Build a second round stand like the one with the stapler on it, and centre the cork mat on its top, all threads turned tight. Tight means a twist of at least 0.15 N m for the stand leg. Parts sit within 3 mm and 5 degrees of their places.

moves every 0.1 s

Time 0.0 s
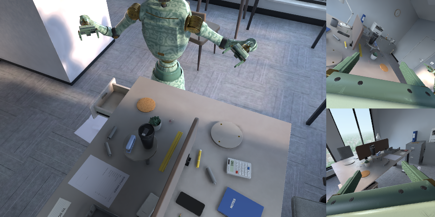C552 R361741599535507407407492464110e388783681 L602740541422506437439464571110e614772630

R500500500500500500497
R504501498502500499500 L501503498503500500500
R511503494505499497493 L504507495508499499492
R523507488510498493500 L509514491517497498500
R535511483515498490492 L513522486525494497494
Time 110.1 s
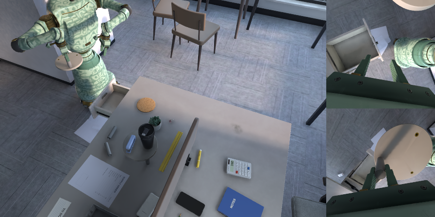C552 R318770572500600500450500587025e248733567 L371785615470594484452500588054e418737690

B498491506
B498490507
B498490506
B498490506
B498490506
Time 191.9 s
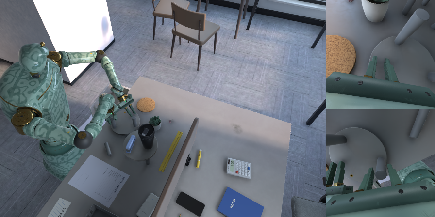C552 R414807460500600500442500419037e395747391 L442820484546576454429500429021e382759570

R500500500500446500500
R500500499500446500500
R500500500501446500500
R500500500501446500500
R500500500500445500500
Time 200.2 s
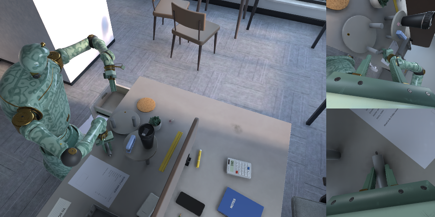C552 R409826415513594468408500461024e386749368 L415766491516569429501428430051e368741591

hold
R498492503
R497482506
R498469509502501500500
R498459513503501500500
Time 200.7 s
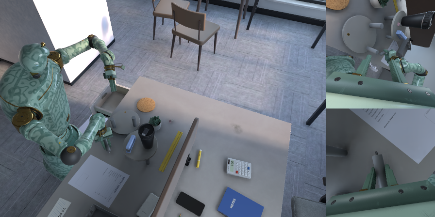C552 R409817418513595470408501462024e386745368 L415766491516569429501428430051e368741591

R499451514505501500500
R501449516507502499500
R504454521511503499500
R506462528515504499500
R509473539522505499500
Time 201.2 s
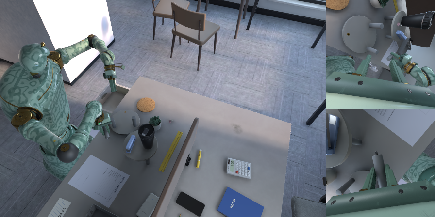C552 R411793431514598490406511468024e386736367 L415766491516569429501428430051e368741591

R512485550529506499500
R514493557533507500500e499534503
R514496560535508501500e498540506 L500500499
R513496559534507502500e497544510 L500503494503500500500
R512496554532506502500e495544511 L501506488507500499500
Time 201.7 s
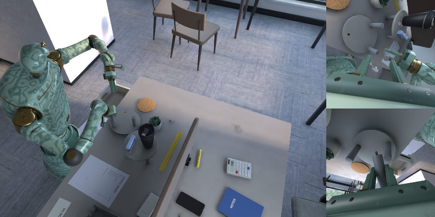C552 R418789462515588545403521490024e386753370 L415767489516571432501431428051e369741590

R510497540525505502500e494534509 L502510480511499499500
R506498525516503501500 L502513475513499499500
R503499512508502500500 L502512478512499498500
R501500504503501500500 L501508486509499499500
L500503493
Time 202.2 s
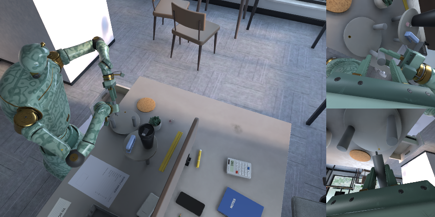C552 R421788471516577562402521499024e384764374 L417772479518583447501446416051e381736577

R499500500
hold
hold
L498503497
L496507494
L496512490501500500500
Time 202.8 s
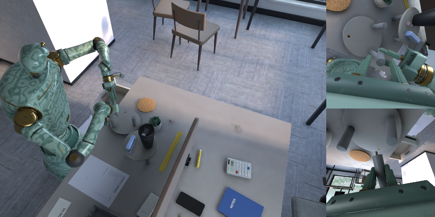C552 R421789471516577562402521499024e384764373 L416774478518583447501446416051e382737575

L498516487
L500515489
L501511493
L500505497
hold
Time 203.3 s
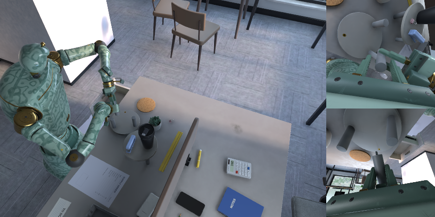C552 R421789471516577562402521499024e384764373 L416781473518583448501447415051e385740572

hold
L500499500500500500460
L500499500500500500460
L499499500500500499460
L499500500500500499475
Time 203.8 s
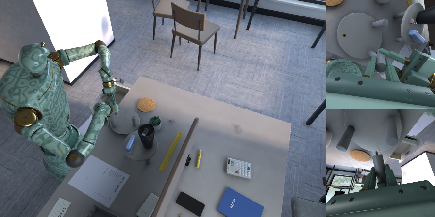C552 R421789471516577562402521499024e384764373 L416781473519583448501447415025e385740572

L499500500500500500500
hold
hold
R500499500500500500524
hold
hold
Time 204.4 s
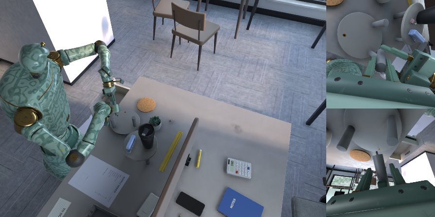C552 R421789471516577562402521499048e384764374 L416781473518583448501447415025e385740572

hold
R498497498
R497492494
R496488490499497497500 L500499501500497502500
R495485487498492492497 L502501503501492506500
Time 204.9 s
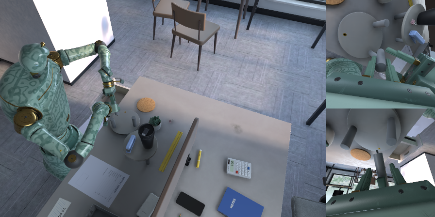C552 R420786469516577562403523497048e384762371 L416781473518583448503447416025e385740571

R495488488497491491500 L504504506502483512500
R497494494 L506507509504472518500
L508509512505464521500
L509510514506458522500e507494488
R499499499498493494496 L509510515508455521500
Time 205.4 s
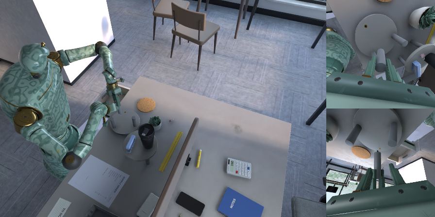C552 R419783466517577561405530489045e383759368 L420785479513592463563464432025e388739567

R497499496495480482500 L509509515509454520500
R495500495492471473495 L509509514509453517500
R494502496489467468500 L509509514510452514500
R495503497488466467495 L508509514510453512500
R496503498487465468500 L508508514510456509500
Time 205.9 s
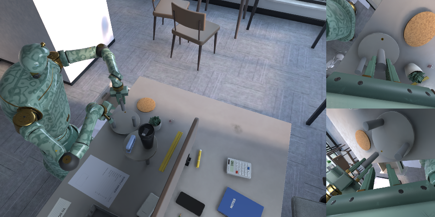C552 R417783464524578558448561440031e382754365 L425791487504599488600497507025e391737559

R495503498487465469495 L506506511509465506500
R495504497486465469500 L504504508507475503500
R495504497485465469494e500483496 L502502504504486501500
R495504498484465469500e501481497 L500500501502495500500
R495504498484466470495
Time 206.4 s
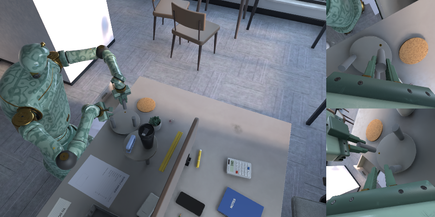C552 R415785463532578555533545417020e382746363 L428793490500600500588500547025e393737554

R495505497484467472500 L500499500500500500500
R496508497485471475500
R497513498488477480500
R497516499492485487500
R498515500496492494500
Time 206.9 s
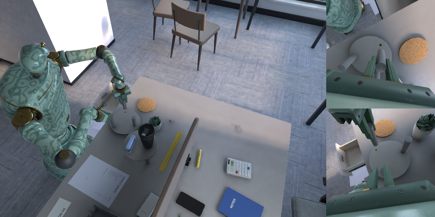C552 R413792461538576552580501440015e382743362 L428793490500600500588500547025e393737554

R499510500499497498497
R499505500
hold
hold
hold
R500499500
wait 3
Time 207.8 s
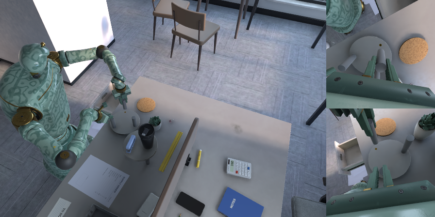C552 R413794461538576552581500441012e382744362 L428793490500600500588500547025e393737554

R500501500 L497506502
R502503500 L496513504
R503505500 L496519504
R504507499 L496522504
R503506499 L496518503
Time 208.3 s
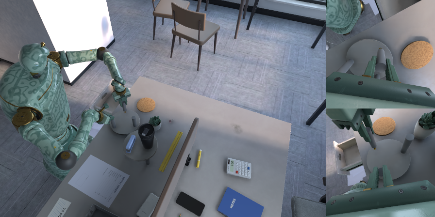C552 R415797461538577552581500441012e382746362 L426802492500600500588500547025e392742556

R502504499 L498510501
L499504500
hold
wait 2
L499500500
L499502499
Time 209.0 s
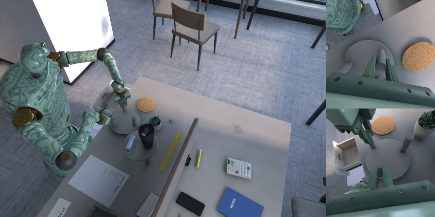C552 R415798461538576552581500441012e382746362 L426804492500600500588500547025e392744556

L499504500
L499504500
L499504500
L499503500
hold
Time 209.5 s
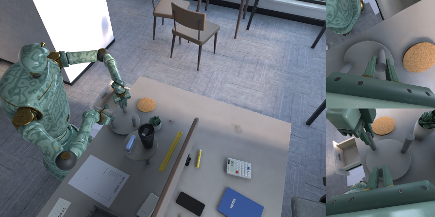C552 R415798461538576552581500441012e382746362 L426806492500600499588500547025e392745556

hold
R500502500 L500502500
R500504500 L500502500501504500500
R500505500 L499502500500522500500
R500506500 L499502500500542500500
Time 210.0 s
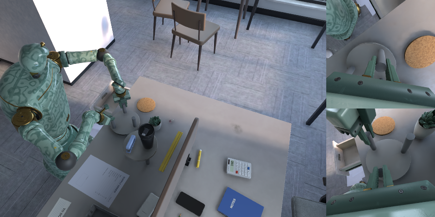C552 R415798461538576553581500442012e382747362 L426806492500600499597500526025e392744556

L499502500501551500500
R500507500 L499502500500553500500
L499501501500553500500
L499501501501553500500
L499501501500553500500
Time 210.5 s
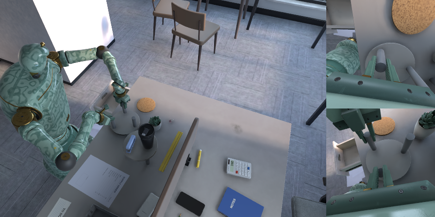C552 R415799461539576553581499442012e382747362 L426806492500600500575500433025e392739556

L499501501500553500500
L499501501500554500500
L499501502500554500500
L499501502500552500500
L499501502500553500500
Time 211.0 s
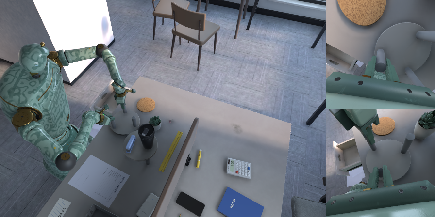C552 R415799461539575553581500442012e382747362 L425806492500600500484500401025e393734555

L500501502500553500500
L500501502501553500500
L500501502501554500500
L500500502501554500500
L501500502501553500500
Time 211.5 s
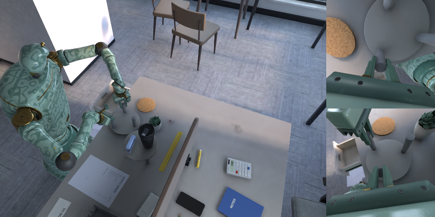C552 R415799461538576553581500442012e382747362 L425806492500600500408500460025e393730554

L501500502501553500500
L501500502501553500500
L502500502501554500500
L502500502501553500500
L502500502501554500500
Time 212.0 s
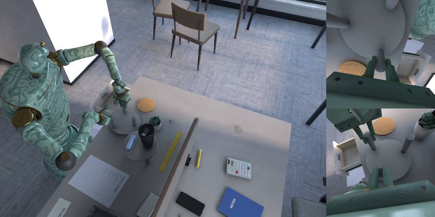C552 R415799461539576553581499442012e382747362 L425806492500600500416500555025e393727552

L502500501501553500500
L502500501501553500500
L502500501500553500500
L502500501500553499500
L502500500501553499500
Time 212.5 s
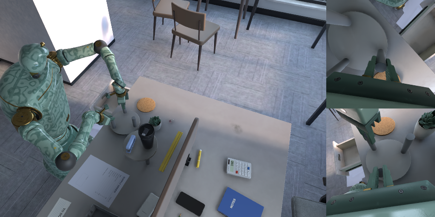C552 R415799461539576553581499442012e382747362 L425806492500600500500500600025e393725551

L502500500501550500500
L502500500500532500500
hold
hold
hold
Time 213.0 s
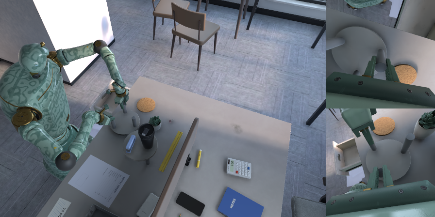C552 R415799461539576553581499442012e382747362 L425806492500600500537500593025e393724551

L502500500500500499512
hold
hold
hold
L500500501500488500500
L500500501500466500500
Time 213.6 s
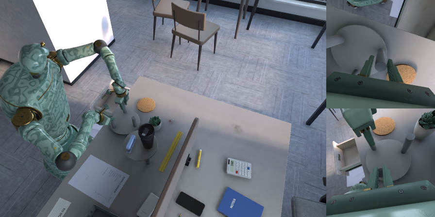C552 R415799461539576553581499442012e382747362 L426806492501600500531500595037e393724551

L500500500500451500500
L500500500500446500500
L500500500500445500500
L500500501499445500500
L500500500499445500500
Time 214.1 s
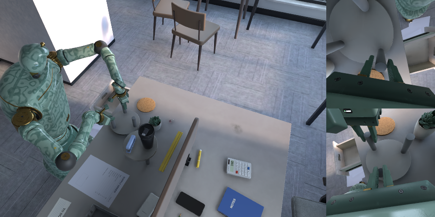C552 R415799461539576553581499442012e382747362 L426806492500600500437500578037e393726552

L500500500500446500500
L500500500500445500500
L500500500500445500500
L500501501500445500500e500503501
L500500500500446500500
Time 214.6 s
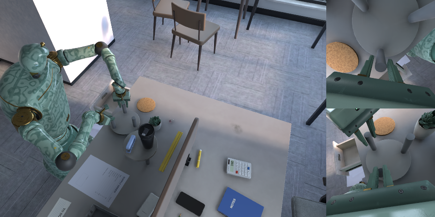C552 R415799461539576553581499442012e382747362 L426806492500600500400500496037e393729553

L500500500500446499500
L500500500500446499500
L500501500500445500500
L500500500500445500500
L500500500500446500500
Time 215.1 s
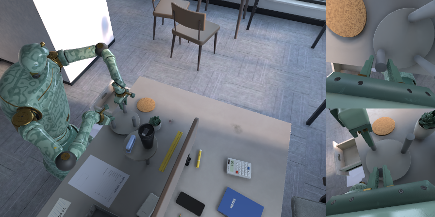C552 R415799461539576553581499442012e382747362 L426806492500600500462500408037e393732554

L500501500500446500500
L501501500500445500500
L500500500500446500500
L500500500500445499500
L500501500500445499500
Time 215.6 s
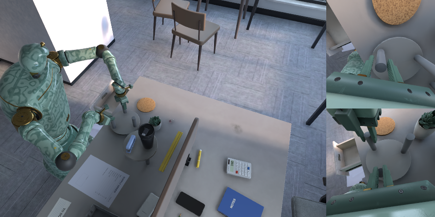C552 R415799461539576553581499442012e382747362 L426806492500600500560500420037e393737555

L500500500500446500500
L500500500500446500500
L500501500500445500500
L500501500500446500500
L500500500500445500500
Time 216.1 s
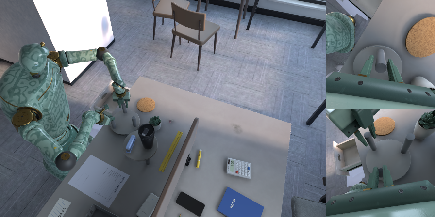C552 R415799461539576553581499442012e382747362 L426806492500600500599500510037e392742556

L500500500500445500500
L500500500500458500480
L500500500500481500500
L500501500500495500500
hold
